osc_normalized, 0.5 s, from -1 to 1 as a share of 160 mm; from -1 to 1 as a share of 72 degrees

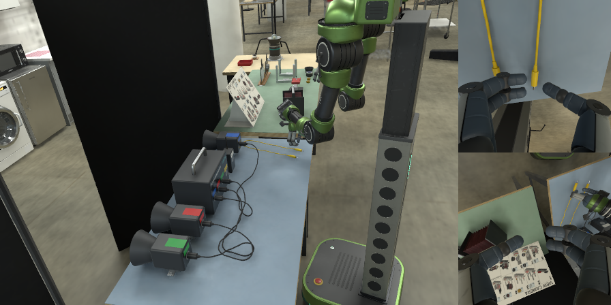R 363 -470 289, 24 26 -93, -9 96 25, 32, tips 0 -25 129, 12 24 130, -12 24 130. L 379 -178 40, -11 6 -99, -10 -99 -5, 22, tips 0 20 129, 12 -19 130, -12 -19 130. Base. Camera -215 1438 983, 47 -74 -49, -87 -49 -10

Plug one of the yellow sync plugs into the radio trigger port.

[0.000, 0.000, 0.000, 0.000, 0.000, 0.000, 0.49, 0.000, 0.000, 0.000, 0.000, 0.000, 0.000, 0.000, 0.000, 0.000, -0.018, 0.012, -0.052, 0.007, -0.005, -0.005, 0.65, 0.000, 0.000, 0.000, 0.000, 0.000, 0.000, 0.000, 0.000, 0.000, 0.000, 0.000, 0.000]
